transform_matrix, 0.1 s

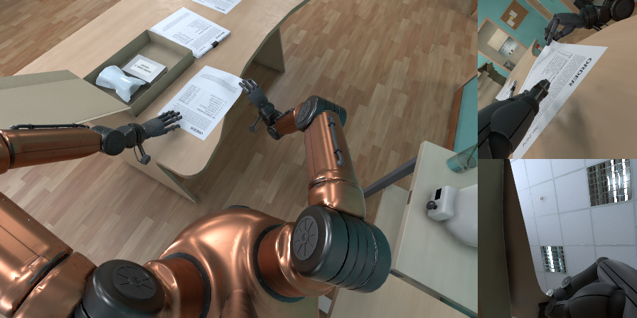R 641 -194 771, 95 31 -6, -2 27 96, 0, tips 13 37 105, 19 44 106, 4 42 106, -11 38 102. L 501 118 746, 14 -16 -98, -63 74 -21, 25, tips 47 -87 62, 23 -120 82, 3 -128 86, -15 -121 82. Camera 40 -16 1401, 43 -12 -90, -26 -97 0
right matrix: -0.318 -0.025 0.948 0.641 0.912 0.266 0.313 -0.194 -0.260 0.964 -0.062 0.771; gripper: 0.000; thumb: 0.013 0.037 0.105; index: 0.019 0.044 0.106; middle: 0.004 0.042 0.106; ring: -0.011 0.038 0.102
left matrix: -0.761 -0.633 0.143 0.501 -0.649 0.744 -0.158 0.118 -0.007 -0.213 -0.977 0.746; gripper: 0.025; thumb: 0.047 -0.087 0.062; index: 0.023 -0.120 0.082; middle: 0.003 -0.128 0.086; ring: -0.015 -0.121 0.082

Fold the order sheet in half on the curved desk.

right matrix: -0.242 -0.199 0.950 0.638 0.830 0.464 0.309 -0.190 -0.502 0.863 0.054 0.787; thumb: 0.014 0.053 0.100; index: 0.016 0.034 0.102; middle: 0.004 0.038 0.104
left matrix: -0.760 -0.633 0.143 0.502 -0.649 0.744 -0.157 0.118 -0.007 -0.213 -0.977 0.746; middle: 0.004 -0.128 0.087
